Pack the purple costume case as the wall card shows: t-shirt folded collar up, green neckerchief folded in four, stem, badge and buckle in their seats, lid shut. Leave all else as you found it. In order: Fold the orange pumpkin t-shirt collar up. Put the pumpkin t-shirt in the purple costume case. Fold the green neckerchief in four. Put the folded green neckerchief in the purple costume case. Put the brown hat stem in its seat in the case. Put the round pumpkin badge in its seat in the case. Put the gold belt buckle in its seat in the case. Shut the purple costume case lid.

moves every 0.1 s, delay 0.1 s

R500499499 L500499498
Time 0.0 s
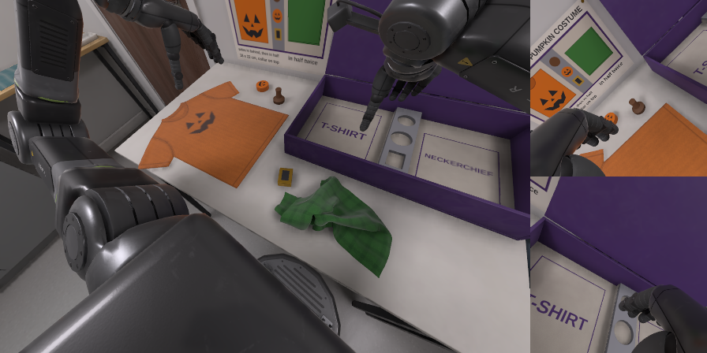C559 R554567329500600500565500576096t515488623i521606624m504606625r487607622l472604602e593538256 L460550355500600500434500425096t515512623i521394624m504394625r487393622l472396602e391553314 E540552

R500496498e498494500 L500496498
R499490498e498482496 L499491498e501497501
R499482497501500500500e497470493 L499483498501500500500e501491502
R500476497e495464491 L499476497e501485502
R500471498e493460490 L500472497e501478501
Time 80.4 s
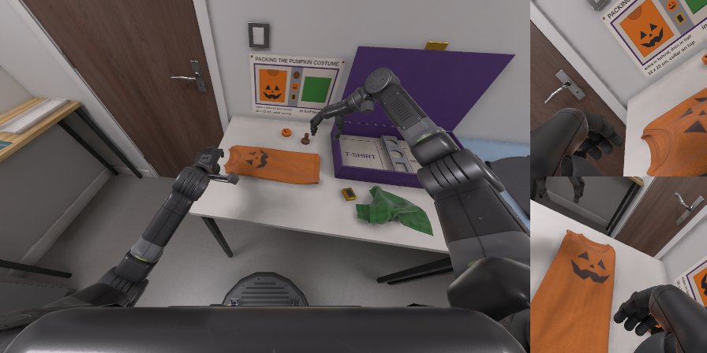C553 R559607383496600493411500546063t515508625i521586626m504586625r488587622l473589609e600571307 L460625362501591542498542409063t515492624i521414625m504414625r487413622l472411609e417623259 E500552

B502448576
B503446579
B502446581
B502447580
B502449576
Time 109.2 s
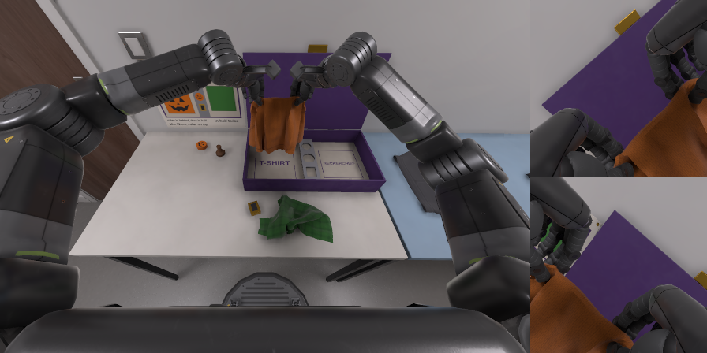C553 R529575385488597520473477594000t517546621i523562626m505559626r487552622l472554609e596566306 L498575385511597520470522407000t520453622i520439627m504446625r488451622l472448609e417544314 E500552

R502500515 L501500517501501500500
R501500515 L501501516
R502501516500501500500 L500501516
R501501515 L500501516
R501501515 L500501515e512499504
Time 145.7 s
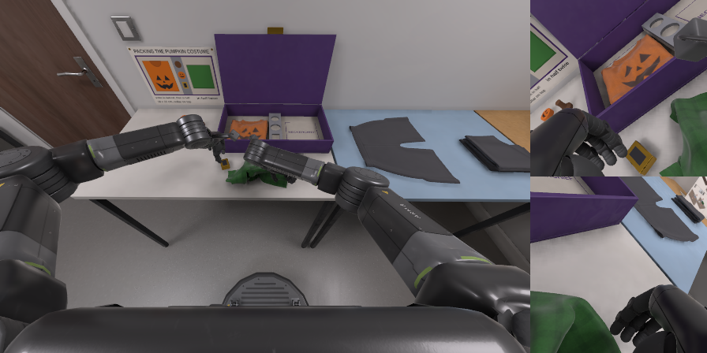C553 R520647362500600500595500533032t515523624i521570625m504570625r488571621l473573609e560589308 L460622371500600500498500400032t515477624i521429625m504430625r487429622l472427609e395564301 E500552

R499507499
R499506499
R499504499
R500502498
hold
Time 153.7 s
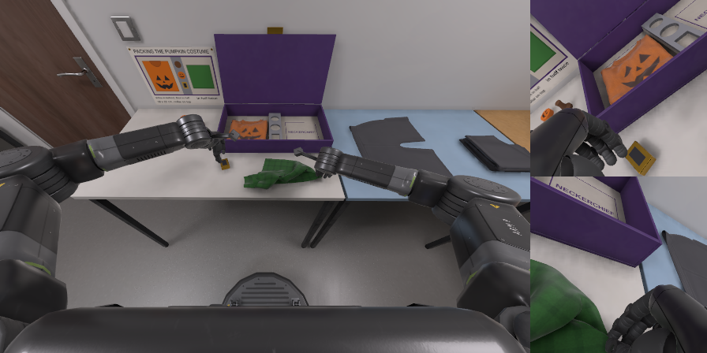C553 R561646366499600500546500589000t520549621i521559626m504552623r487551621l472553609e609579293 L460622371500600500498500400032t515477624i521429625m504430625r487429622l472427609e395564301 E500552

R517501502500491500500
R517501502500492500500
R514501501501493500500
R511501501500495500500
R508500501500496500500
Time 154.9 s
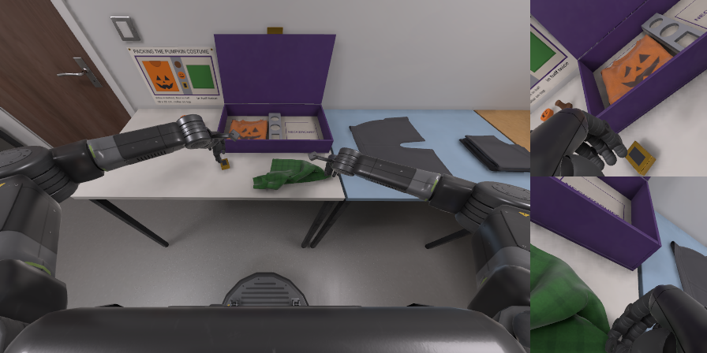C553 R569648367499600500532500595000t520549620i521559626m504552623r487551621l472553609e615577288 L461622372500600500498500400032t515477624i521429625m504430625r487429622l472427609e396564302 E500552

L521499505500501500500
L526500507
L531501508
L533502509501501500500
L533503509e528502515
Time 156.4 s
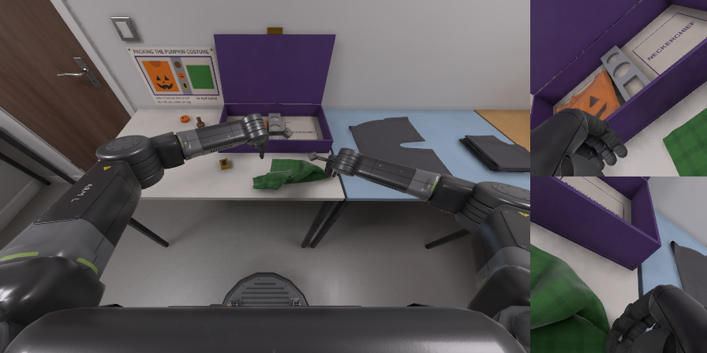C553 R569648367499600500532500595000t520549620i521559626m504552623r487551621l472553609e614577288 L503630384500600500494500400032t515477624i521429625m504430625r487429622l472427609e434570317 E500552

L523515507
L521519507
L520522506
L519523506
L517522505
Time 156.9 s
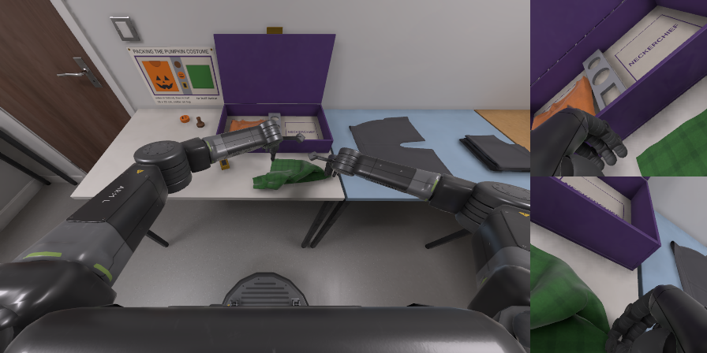C553 R569648367499600500532500595000t520549620i521559626m504552623r487551621l472553609e614577288 L514640388500600499493499400032t515477624i521429625m504430625r487429622l472427609e450575316 E500552

L513518504
L508513503
L504507502
hold
hold
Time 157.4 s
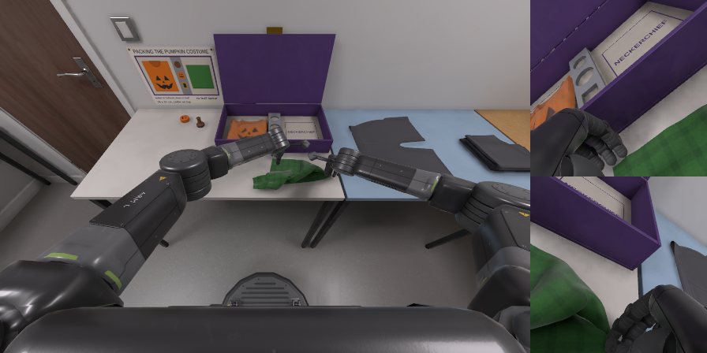C553 R569648367499600500532500595000t520549620i521559626m504552623r487551621l472553609e614577288 L518647390500600500493500400032t515477624i521429625m504430625r487429622l472427609e458578314 E500552

hold
hold
hold
L498498498
hold
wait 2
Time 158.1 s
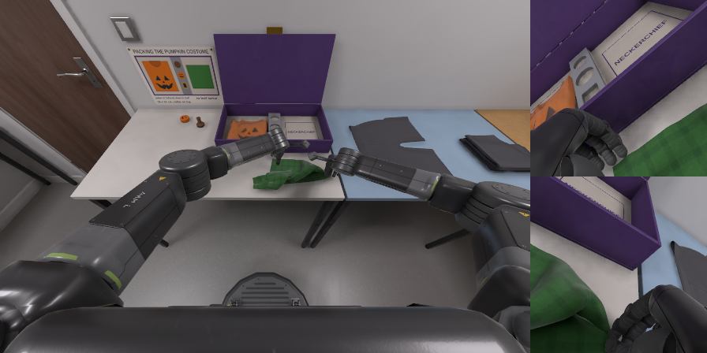C553 R569648367499600500532500595000t520549620i521559626m504552623r487551621l472553609e614577288 L518647389500600500493500400032t515477624i521429625m504430625r487429622l472427609e458578314 E500552

L498501499
L498504499
L498506499
L498506499
L498505499
L498504499
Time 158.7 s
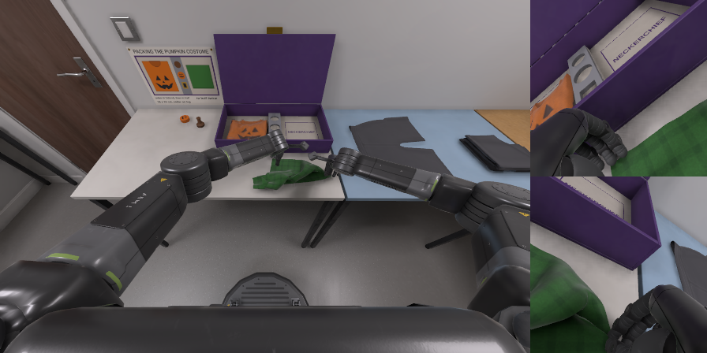C553 R569648367499600500532500595000t520549620i521559626m504552623r487551621l472553609e614577288 L517649389500600500493500400032t515477624i521429625m504430625r487429622l472427609e458580313 E500552

L498502499
hold
hold
hold
L499499499
L499501499
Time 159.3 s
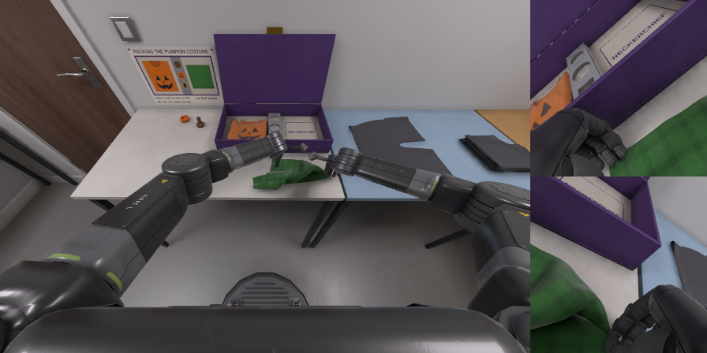C553 R569648367499600500532500595000t520549620i521559626m504552623r487551621l472553609e614577288 L517650390500600500493500400032t515477624i521429625m504430625r487429622l472427609e458580313 E500552

L500502499
L500503499
L499502499
L498503498
hold
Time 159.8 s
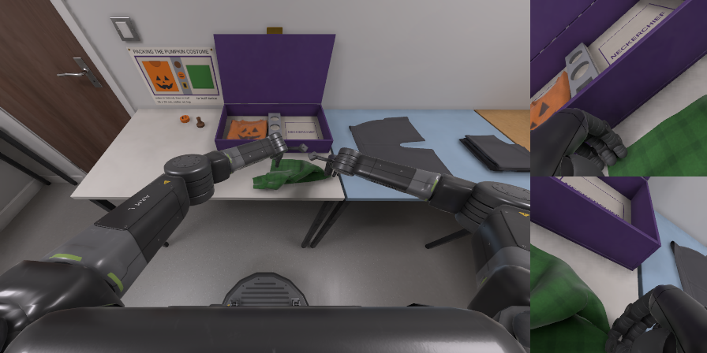C553 R569648367499600500532500595000t520549620i521559626m504552623r487551621l472553609e614577288 L517652390500600500493500400032t515477624i521430625m504430625r487429622l472427609e459581313 E500552

L498503498
Lt500498500i500502500m500501500r500502500l501502500
Lt500492499i500504500r500506500l501506500
Lt501482496i499509498m500504499
Lt502477493i499512497m500506498r500504500l500504500
Li500510498m500506499r500503500l500503500
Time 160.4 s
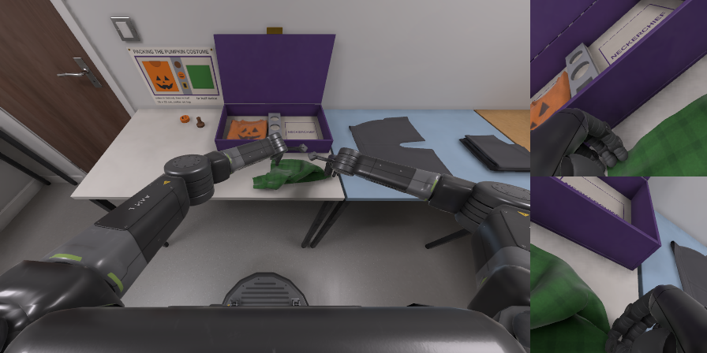C553 R569648367499600500532500595000t520549620i521559626m504552623r487551621l472553609e614577288 L517652390500600500493500400009t516461621i520438623m504434624r487435622l473433609e459581313 E500552

L499502498t501493498m500504500r500503500l500504500
Lt499503502i500500501r500504500l500504500
L499502498t499506503m500501501r500504500l500504500
Lt499507503i500498501m500500501
Lt499507502i500497501m500499501r501500500l500499500
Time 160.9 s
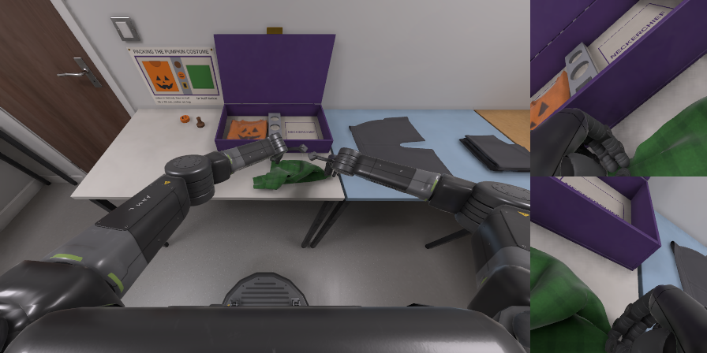C553 R569648367499600500532500595000t520549620i521559626m504552623r487551621l472553609e614577288 L517652390500600500493500400004t516459621i521442623m504439623r487440622l473438609e460581313 E500552

Lt499508503i500496502r500498500l500497500
L498503498t499508503i500495502m500498502r500496500l500496500
Lt500505502i500497502m500500502r500499500l500499500
Lt500500501i500498501m500499501r500504500l500504500
L498503498t501490497i500503499m500501499l500505500
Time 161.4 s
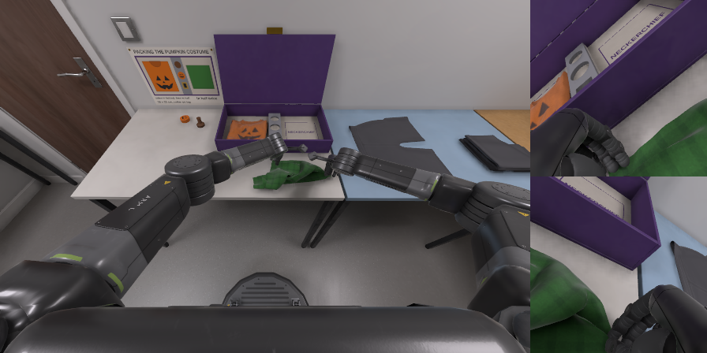C553 R569648367499600500532500595000t520549620i521559626m504552623r487551621l472553609e614577288 L517652390500600501493501400009t515464623i520441624m504439625r488439622l472437609e460581313 E500552

Lt502486495i500506498m500503499r500504500l500504500
Ll500502500
Lt501490496i500505498m500503499
Lt501489496i500506498m500503500r500501500l500501500
Lt503483492i499511496m500504499
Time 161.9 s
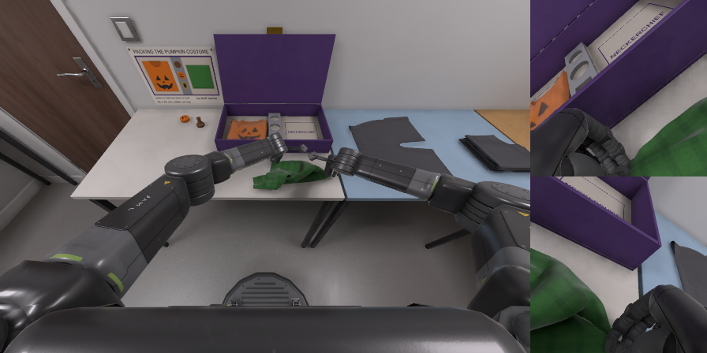C553 R569648367499600500532500595000t520549620i521559626m504552623r487551621l472553609e614577288 L517652390500600500493500400000t515453620i521444623m504443623r488443622l472441609e460581313 E500552

Lt504478487i499515494m500506498r500501500l500502500
L498503498t504478487i499516494m500506498r500502500l500502500
L498503499500500500500t505477486i499518492m501506497l500502500
Lt506475484i499520491m501507497r500502500l500502500
Lt507474484i502521491r500502500
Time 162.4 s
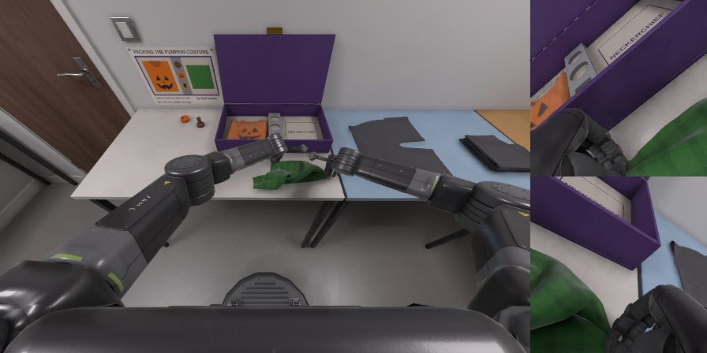C553 R569648367499600500532500595000t520549620i521559626m504552623r487551621l472553609e614577288 L517652390500600501493501400000t514449619i518444624m504446623r488445622l472444609e459581313 E500552

Lt507474483
Lt506475483i498521490m500508496r500502500l500501500
L499499499500500500500t501511506i501499501m500498502r500502500l500503500
Lt501509506i501501501m500501502r500505500l500506500
Lt501507505i499502501r500505500
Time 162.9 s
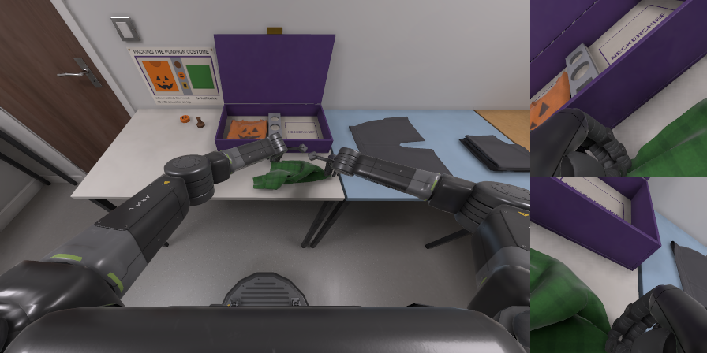C553 R569648367499600500532500595000t520549620i521559626m504552623r487551621l472553609e614577288 L517651390501600501493501400000t514452622i521444625m504445625r488449622l472448609e459581313 E500552

Lt501503502i500504500m500504500r500504500
Lt501501502i500506500m500505500
Li500506499m500505500
Lt501499501i499508498m500506500
L499501499t502489496i499511496m500504498
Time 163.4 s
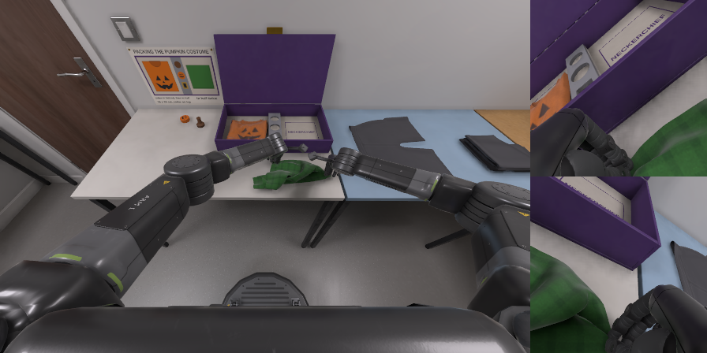C553 R569648367499600500532500595000t520549620i521559626m504552623r487551621l472553609e614577288 L517651390501600501493501400000t514456625i522448626m504450626r488453622l472451609e459581313 E500552

Lt504468485i497520491m501510495
Lt507455472i496528485m502514492
Lt508457473i495529485
Li495527485
Li495527485m503513493
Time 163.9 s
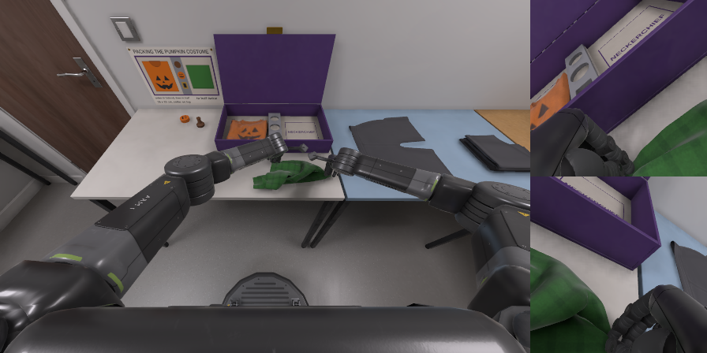C553 R569648367499600500532500595000t520549620i521559626m504552623r487551621l472553609e614577288 L517651390501600501493501400000t514446622i522451625m503452625r488453622l472451609e460581312 E500552

hold
Lt508463475
hold
Lt507466478i495525487
L499499498t507467480i496524488m502511494
L498498498t507466478i495525487m502512494
L498496498t505476486i496518492m501507496r500498500l500498500
L498494499t502493496i498510496m500503498
L499493499t500513501i498498499m500493500r500492500l500494500
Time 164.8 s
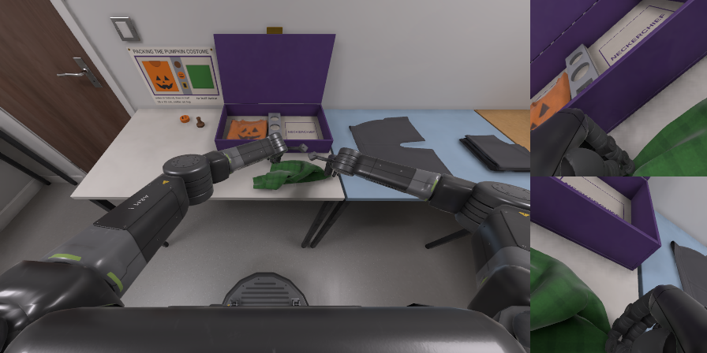C553 R569648367499600500532500595000t520549620i521559626m504552623r487551621l472553609e614577288 L517651390501600501493501400000t514447622i524450626m504452625r488452622l472449609e458580313 E500552

L499493498499500500500t501510503i498500500m500499500r500498500l500498500
L499494497t501512502i499496499m500494500r500495500l500495500
L499495498t501509503i499497500m500496501r500499500l500498500
L499496498t501515503i500493500m500490501r500493500l500494500
L499496497501500500500t500513503i500497501m500494502r500498500l500498500
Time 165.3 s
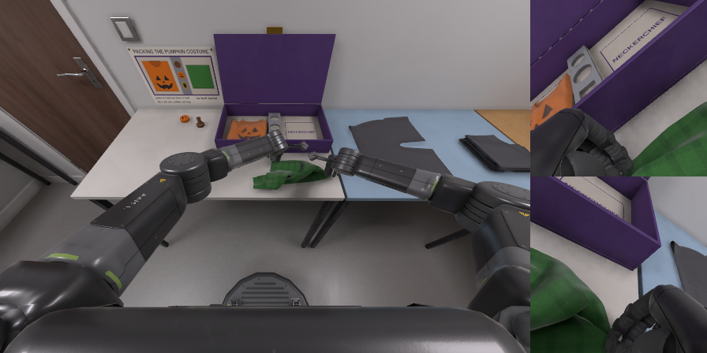C553 R569648367499600500532500595000t520549620i521559626m504552623r487551621l472553609e614577288 L517648389500600500493500400000t514449621i522446625m504449624r488445622l472443609e457580313 E500552

Lt500519503i501492501m499489502r500494500l500494500
L498497497t500508501i499499500m500497501r500499500l501499500
L499498497501500500500t500508500i499494499m500494500r500494500l501494500
L499498496t500502500i499498499m500498500r500498500l500498500
L500498497501500500500t501506500i499493499m500494499r500493500l500493500
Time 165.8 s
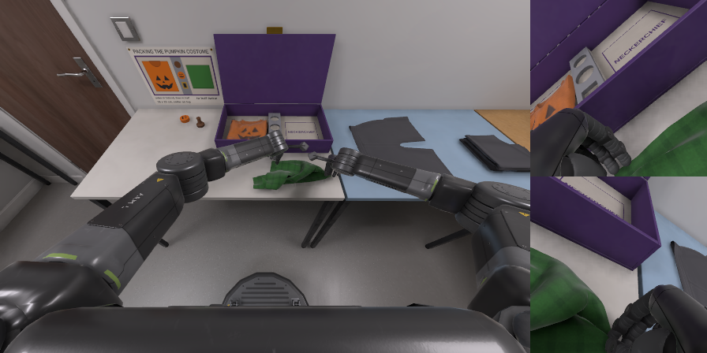C553 R569648367499600500532500595000t520549620i521559626m504552623r487551621l472553609e614577288 L517648388500600501493501400014t514468624i522439625m504438626r488438622l473437609e455580314 E500552

L499498498t501510501i499490500m500490500r500489500l500490500
L499498498501500500500t500515500i500486500m501486500r500489500l500485500
Lt500511500r500490500
L499499499m500494500r500494500
Li500498500
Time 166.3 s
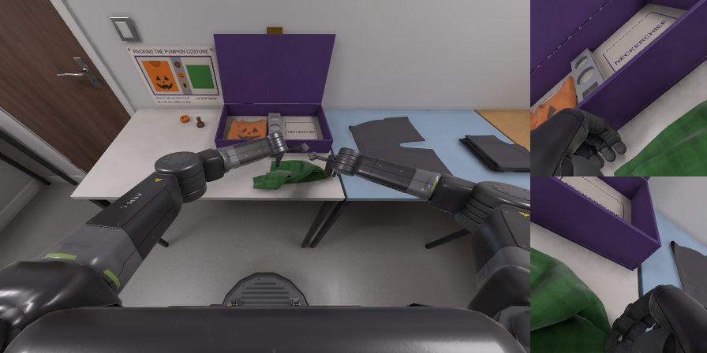C553 R569648367499600500532500595000t520549620i521559626m504552623r487551621l472553609e614577288 L517648388500600503493503400043t515482624i521424625m504424625r488424622l472421609e455580314 E500552

hold
L499499498
L499500498
L499501497t500499500i500501500m500501500r500501500l500501500
L499503496
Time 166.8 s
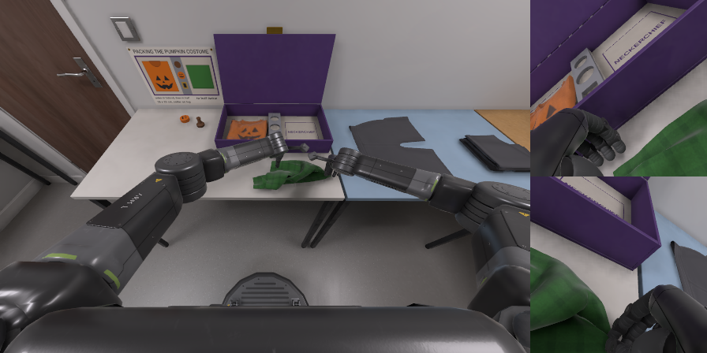C553 R569648367499600500532500595000t520549620i521559626m504552623r487551621l472553609e614577288 L517648388500600502493502400045t515483624i521423625m504423625r488423622l472421609e455580314 E500552

L499503495t500497500l500502500
L499503495t500493500i500503500m500502500r500501500l500501500
L499502496500499500500t500498500i500501500m500501500
L499502496t500502500
L499501497t500503500
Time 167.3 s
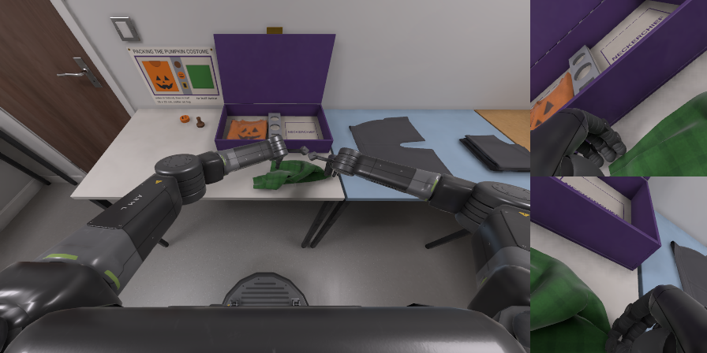C553 R569648367499600500532500595000t520549620i521559626m504552623r487551621l472553609e614577288 L517650386500600502494502400039t515479624i521425625m504425625r488424622l472422609e454581313 E500552

hold
L499499499
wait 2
L499499499
L499501499
L499502499
L500503499
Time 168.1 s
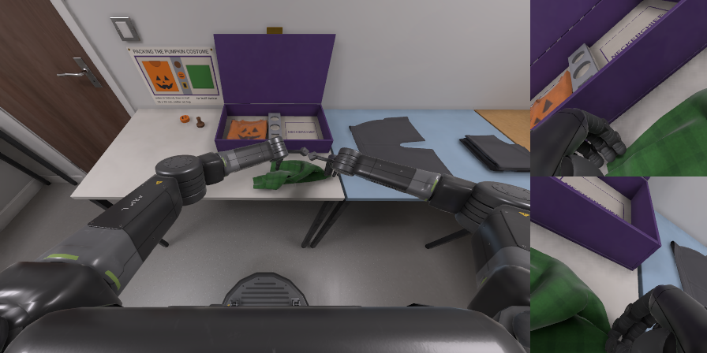C553 R569648367499600500532500595000t520549620i521559626m504552623r487551621l472553609e614577288 L517651386500600502494502400041t515481624i521425625m504425625r488424622l472422609e454582313 E500552

L499503499
L499503499
hold
hold
L499503499t501497500i500502500m500501500r500505500l500505500
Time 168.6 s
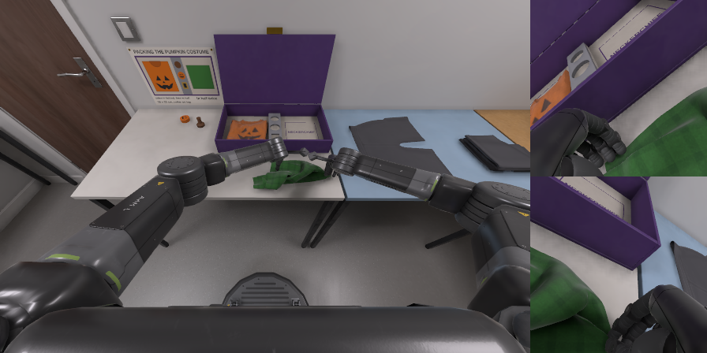C553 R569648367499600500532500595000t520549620i521559626m504552623r487551621l472553609e614577288 L517651386500600502494502400041t515481624i521425625m504425625r488424622l472422609e455582313 E500552

Lt501488498i499506499m500504499r500506500l500506500
Lt502480496i499510498m500506498
Lt502479495i500509498m500506498r500503500l500503500
Lt502483495i500509498m500506499r500503500l500504500
Lt500495499i500504500m500504500r500504500l500504500
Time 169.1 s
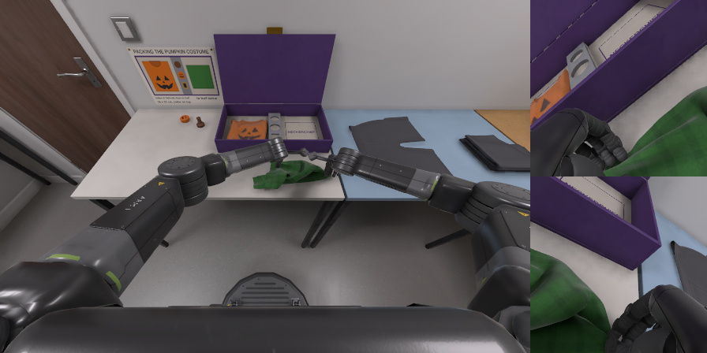C553 R569648367499600500532501595000t520549620i521559626m504552623r487551621l472553609e614577288 L517652386500600502494502400010t516460619i521437623m504432623r488431622l472430609e455582313 E500552

L499502498t499503502i500501501m500502501r500505500l500504500
Lt499507503i500498501r500504500l500504500
Lt499507503i500498501r500504500l501504500
L499503498t500506502i500497501m500500501
Lt500506502r500501500l500501500
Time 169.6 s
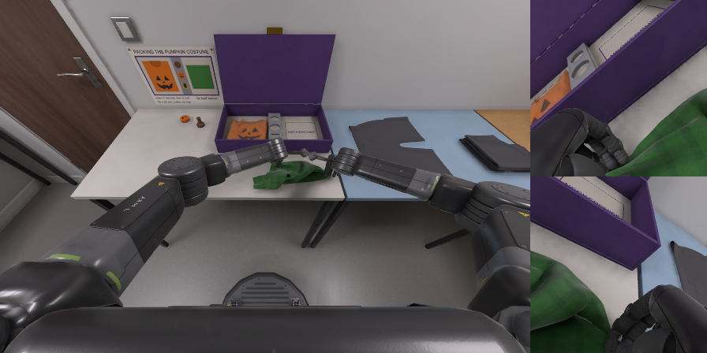C553 R569648367499600500532500595000t520549620i521559626m504552623r487551621l472553609e614577288 L517652386500600503494503400012t516463622i521438624m504435624r488438622l473436609e455582313 E500552

Lt500508502i500496501m500498501r500497500l500497500
Lt499511503i500494502m500496502r500493500l500493500
Lt499512502i500494501m500496501r500493500l500493500
Lt499512502i501494501m500496501
L498503498t500512502i501494501m500496501
Lt500511502
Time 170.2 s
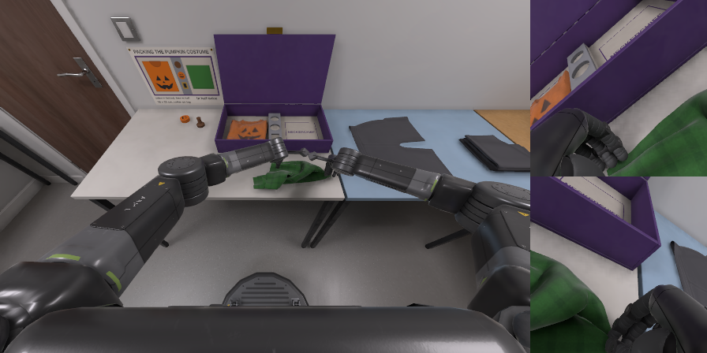C553 R569648367499600500532500595000t520549620i521559626m504552623r487551621l472553609e614577288 L517652387500600503494503400023t515470623i521432625m504432625r488430622l472429609e455582313 E500552

Lt500511502
Lt500501501i500501500m500501500r500504500l500504500
L499503497t501490498i499506499m500503499r500505500l500505500
Lt502481495i499511497m500506498
Lt502478493i499512497m500507498r500503500l500502500
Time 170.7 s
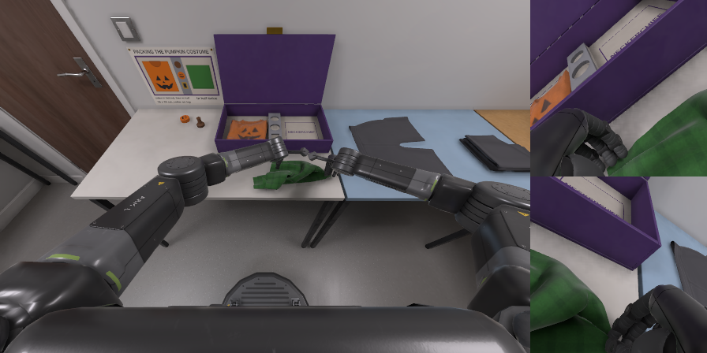C553 R569648367499600500532500595000t520549620i521559626m504552623r487551621l472553609e614577288 L517652386500600502494502400021t515469623i521433625m504432625r488434622l472432609e455582313 E500552

Lt502481493i500511497m500507499r500502500l500502500
L499501498t501491497r500503500l500503500
L499502498t500498500i500504499r500504500l500504500
Lt499502501i500502500r500504500l500504500
L499503498t499505503i500501501m500499501
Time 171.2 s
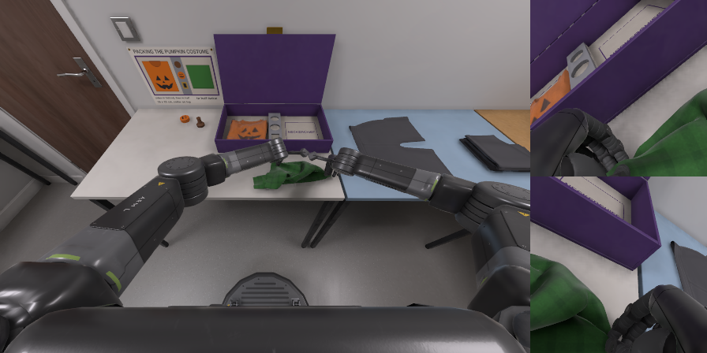C553 R569648367499600500532500595000t520549620i521559626m504552623r487551621l472553609e614577288 L517652386500600503494503400000t517454619i521441623m504440623r488439622l472437609e455582313 E500552

Lt499507503i500499501
Lm500498501
Lt499507502i500497501m500498501r500498500l500498500
Lt499510503i500497502m500498502r500497500l500497500
Lt499512503i501496502
Lt499508502r500501500l500501500
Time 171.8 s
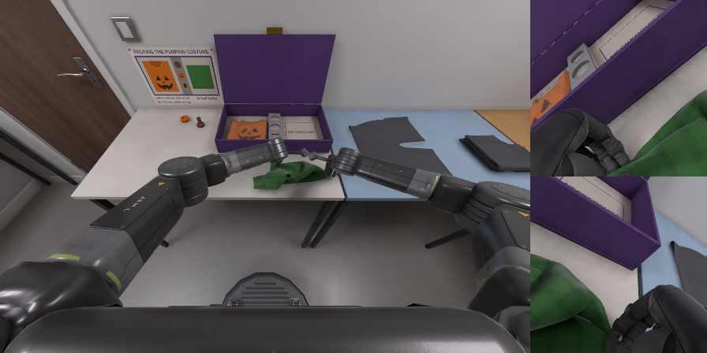C553 R569648367499600500532500595000t520549620i521559626m504552623r487551621l472553609e614577288 L517652387500600503494503400008t515463623i521441625m504439625r488438622l472436609e455582313 E500552

Lt500495499i500501500m500501500r500504500l500504500
L499503498t502485495i499506498m500503499
Lt502480492i499509496m500504498
Lt503477489i500512495m500506497r500502500l501502500
Lt503480490
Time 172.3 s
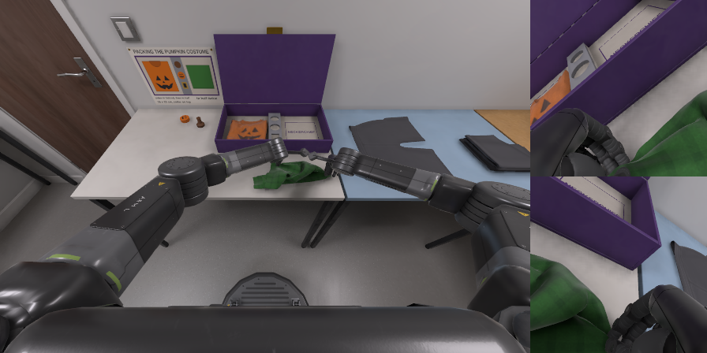C553 R569648367499600500532500595000t520549620i521559626m504552623r487551621l472553609e614577288 L517652386500600503494503400000t516455621i521442624m504443623r488442622l472440609e455582313 E500552

L498503498t504472484i499517493m501506498
L499503498t504471482i498519492m501506498r500501500l500501500
Lt505470481i499520492r500501500l500501500
Lt506469481i501522491m500507498r500502500l500502500
hold
